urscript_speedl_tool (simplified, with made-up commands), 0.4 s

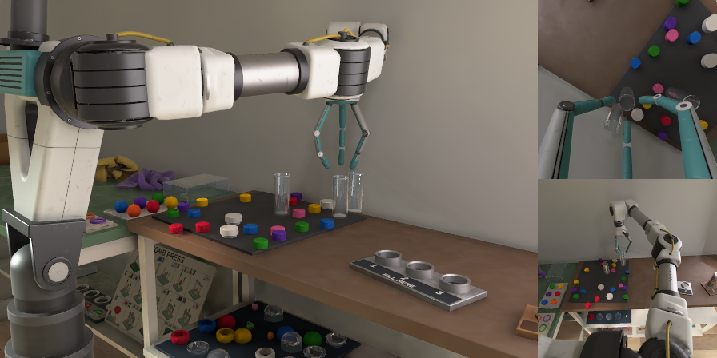R 171 246 1320, 0 100 0, -77 0 64, 51, tips 0 -32 200, 28 16 199, -28 15 199. Base. Camera 388, 0 21 98, 100 0 0

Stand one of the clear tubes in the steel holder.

speedl(in_tool([0.000, -0.001, 0.039, 0.00, 0.00, -0.02]), a=5)
rq_move(180)
set_thumb([0.000, 0.000, 0.000])
set_index([0.000, 0.000, 0.000])
set_middle([0.000, 0.000, 0.000])
set_base([0.000, 0.000, 0.000])
